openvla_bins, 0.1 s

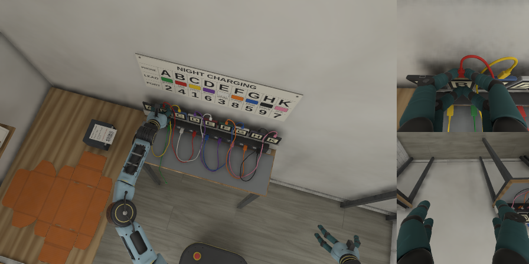R 513 390 1102, 16 -24 96, -96 -26 9, 112, tips 19 -66 131, 19 66 131, -19 66 131, -19 -66 131. L -157 -100 1351, 22 -52 83, 96 26 -9, 5, tips 19 8 129, 19 -13 130, -19 -5 130, -19 5 130. Base. Camera 2227, 0 -33 -94

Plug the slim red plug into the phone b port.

128 128 128 128 128 128 255 128 128 128 128 128 128 128 128 128 128 128 128 128 129 126 128 128 128 0 128 128 128 128 128 128 128 128 128 128 128 128 128 128 128
